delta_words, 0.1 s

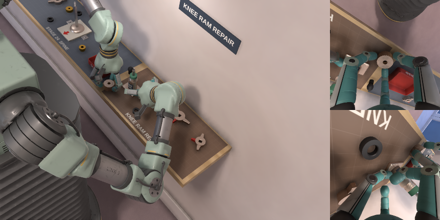R 28 985 827, -38 72 58, -41 -69 59, 17, tips 0 11 140, 16 10 109, -16 9 109. L -82 970 856, 1 100 0, -97 0 -24, 43, tips 0 30 147, 26 -15 146, -25 -15 146. Base. Camera 1814, 10 79 61, 99 -12 0

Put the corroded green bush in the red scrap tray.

R left 1 down 20 near 1 tipnear 2 open 16t500452518i500500501m500500500 L right 14 up 43 near 2 tipaway 1 tipright 6 open 1t500501500i500500500m499500500 B500500500
